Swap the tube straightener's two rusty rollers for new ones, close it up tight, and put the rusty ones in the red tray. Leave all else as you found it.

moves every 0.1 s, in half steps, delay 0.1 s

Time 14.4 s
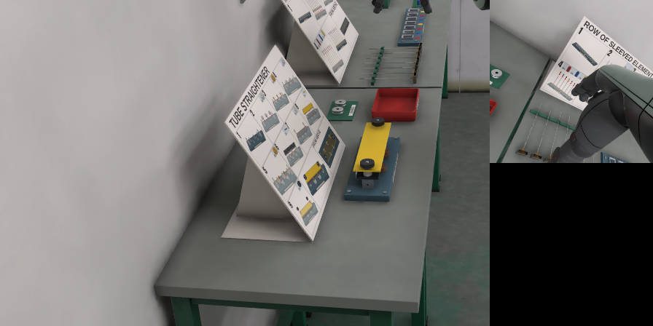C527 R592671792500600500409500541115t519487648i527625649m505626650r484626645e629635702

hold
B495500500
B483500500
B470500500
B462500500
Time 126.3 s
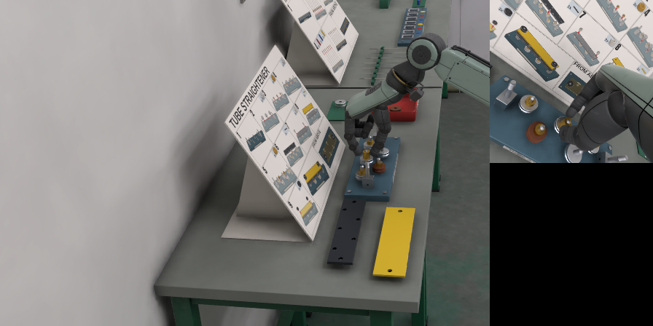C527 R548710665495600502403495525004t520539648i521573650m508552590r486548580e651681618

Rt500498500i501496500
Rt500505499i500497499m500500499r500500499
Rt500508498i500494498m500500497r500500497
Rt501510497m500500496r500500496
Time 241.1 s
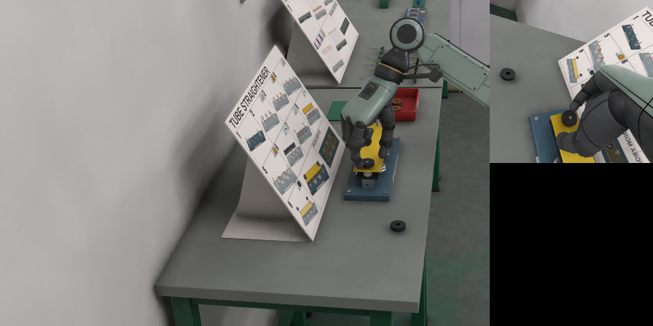C527 R548702640501600500414500449026t519526649i519591650m508552590r487549580e641680623

Ri499497500
Ri499496500
Ri500495499
R500500500i500494499
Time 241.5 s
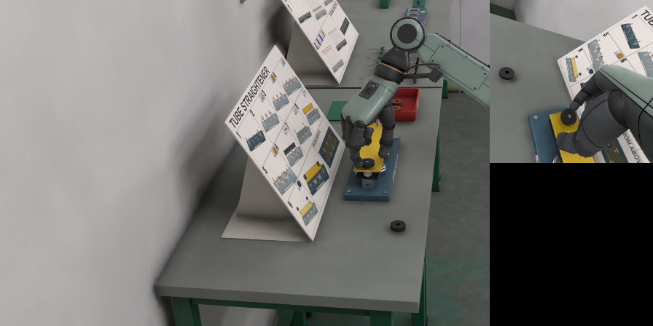C527 R548702640500600500414500449027t519526649i519591651m508552590r487549580e641680623

R500500504i500494499
R499500525i500494499
R494500537i500493499
R470502506
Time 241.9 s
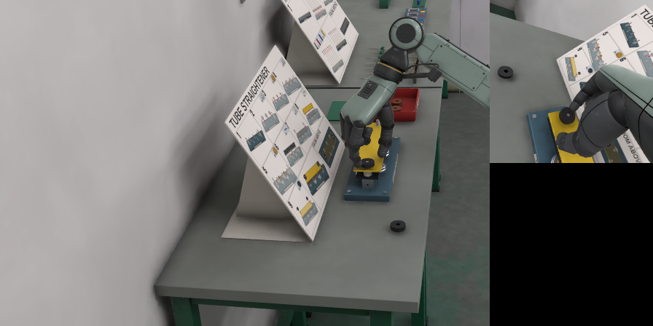C527 R548702643500600500414500449026t519526649i519590650m508552590r487549580e639680625

R455502464i500493499
R479500435i500500501
R512498434i500502501
R543498479t505505500
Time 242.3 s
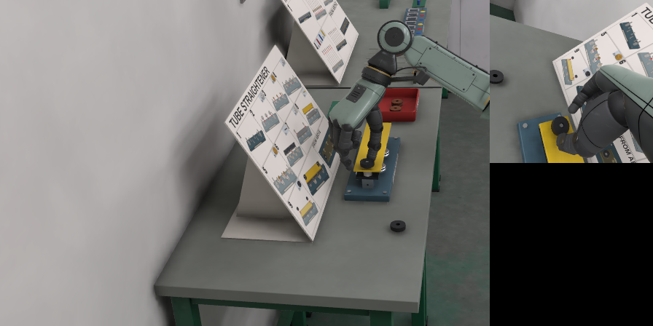C527 R543702635501600500414501449031t514518649i520585650m508552590r487549580e639680623

R549498531t505509500i500501500
R521500565t502503500
R486502565t500501500
R458504523t499499500i499495499
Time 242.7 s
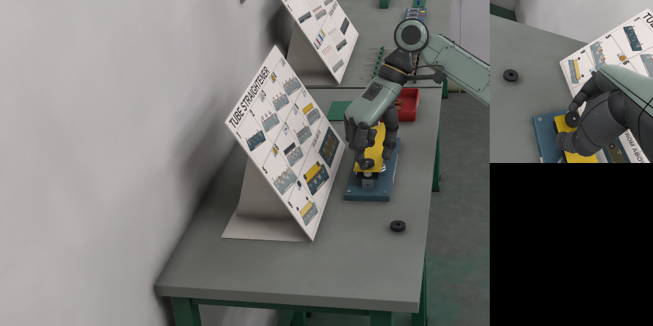C527 R549702642500600500414499449027t520527649i520593651m508552590r487549580e639680625

R454502469i500493499
R481498434i500498500
R514496433i500499500
R541498480t505505500i500501500
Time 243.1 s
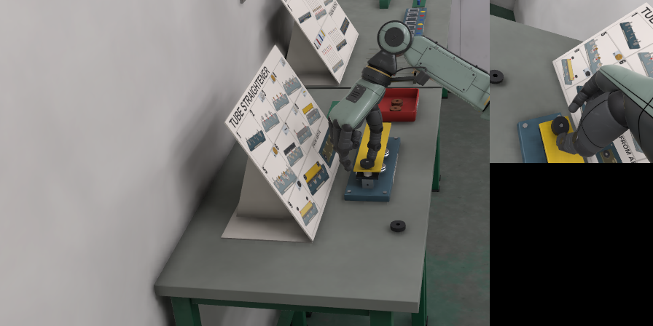C527 R543702635501600500414501449032t515519649i520586650m508552590r487549580e639680623

R547500532t505508499
R521502565t501502500
R486502565
R458502523t499499500i499494499
